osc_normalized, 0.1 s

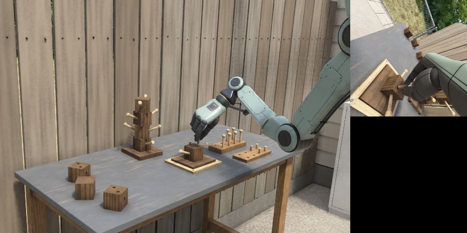R 657 110 117, 40 12 -91, -17 98 6, 0, tips 20 43 149, 22 67 150, 8 53 78, -14 51 70. Camera -493 1048 569, 79 -56 -24, -57 -82 4

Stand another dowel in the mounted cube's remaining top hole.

[0.000, -0.001, -0.005, 0.000, 0.000, 0.000, 1.00, 0.000, 0.000, 0.000, 0.000, 0.000, 0.000, 0.000, 0.000, 0.000, 0.000, 0.000, 0.000]
